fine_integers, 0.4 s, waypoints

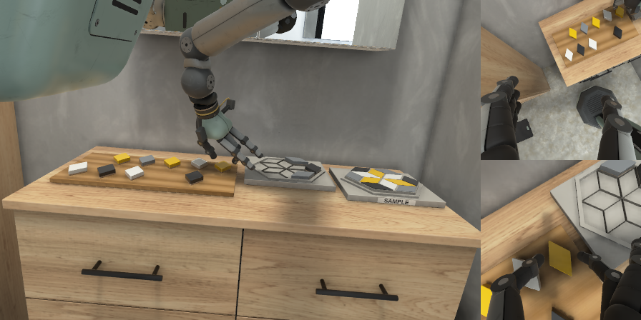R 671 -198 52, 40 -29 -87, -54 -84 3, 52, tips 0 -36 145, 23 102 129, 0 34 146, -23 103 129. L 425 265 333, 41 -13 -90, -51 -85 -11, 126, tips 0 76 145, 23 -74 147, 0 -74 147, -23 -74 147. Base. Camera -208 -209 315, 96 -4 -29, -2 -100 7
67068,-19823,5202,27675,-8056,7217,5166,0,-3560,14466,2303,10244,12895,0,3376,14640,-2303,10296,12876,42523,26491,33330,29282,-8466,6927,12610,0,7575,14486,2303,-7409,14653,0,-7409,14653,-2303,-7409,14653,0,0,0

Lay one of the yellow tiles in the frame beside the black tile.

67020,-19730,3052,27808,-8007,7284,4237,0,-3050,14466,2303,9944,13195,0,2564,14541,-2303,9996,13176,42543,26475,33333,29282,-8467,6925,12610,0,7576,14485,2303,-7410,14652,0,-7410,14652,-2303,-7410,14652,-4,-9,1
